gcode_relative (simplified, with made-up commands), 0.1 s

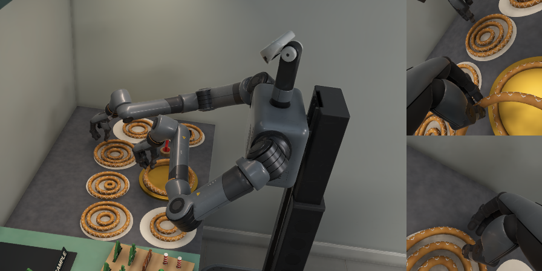R 711 -258 66, -10 3 -99, 95 -31 -10, 25, tips 17 26 123, 25 68 125, 6 68 125, -13 41 67. L 477 -55 119, -17 8 -98, -90 39 18, 6, tips 17 -30 123, 24 -53 124, 6 -52 124, -13 -42 57. Base. Camera 266 1317 1233, 1 -82 -57, -99 -9 11

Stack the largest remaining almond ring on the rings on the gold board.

T1 G91 G1 X4.5 Y-3.1 Z-5.7 A-0.1 B-0.1 C-0.4 S25.4
T2 G91 G1 X2.9 Y-21.4 Z-2.9 A-0.2 B0.0 C0.9 S0.0
